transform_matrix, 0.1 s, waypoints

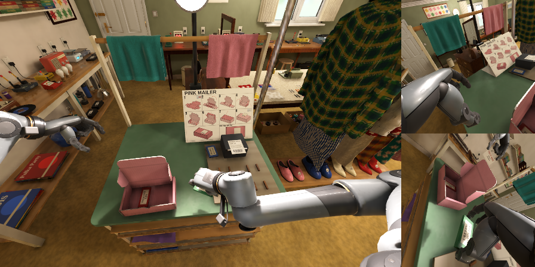R 406 -51 914, 26 -11 -96, 59 80 7, 49, tips 16 3 123, 28 90 124, 6 45 63, -13 42 57. L 546 339 1073, 3 -37 -93, -95 26 -14, 40, tips 17 -7 124, 27 -85 125, 6 -44 75, -13 -40 67. Base. Head -6 43. Camera 133 -8 1454, 73 -7 -68, -10 -100 0
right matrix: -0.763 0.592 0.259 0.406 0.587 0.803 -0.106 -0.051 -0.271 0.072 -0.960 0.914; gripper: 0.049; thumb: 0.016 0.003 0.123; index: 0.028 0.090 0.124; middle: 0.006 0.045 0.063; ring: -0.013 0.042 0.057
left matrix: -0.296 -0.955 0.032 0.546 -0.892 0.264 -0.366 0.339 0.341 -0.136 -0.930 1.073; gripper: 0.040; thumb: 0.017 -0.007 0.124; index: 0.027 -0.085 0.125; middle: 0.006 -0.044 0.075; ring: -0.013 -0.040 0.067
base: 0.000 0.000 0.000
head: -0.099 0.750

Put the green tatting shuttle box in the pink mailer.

right matrix: -0.879 0.369 0.303 0.392 0.369 0.928 -0.057 0.068 -0.302 0.062 -0.951 0.910; gripper: 0.034; thumb: 0.018 0.016 0.123; index: 0.027 0.077 0.125; ring: -0.013 0.041 0.058
left matrix: -0.286 -0.958 0.034 0.546 -0.894 0.254 -0.369 0.339 0.345 -0.136 -0.929 1.073; thumb: 0.017 -0.008 0.124; index: 0.027 -0.086 0.125; middle: 0.006 -0.044 0.076; ring: -0.013 -0.040 0.066
base: 0.000 0.000 0.001
head: -0.097 0.750
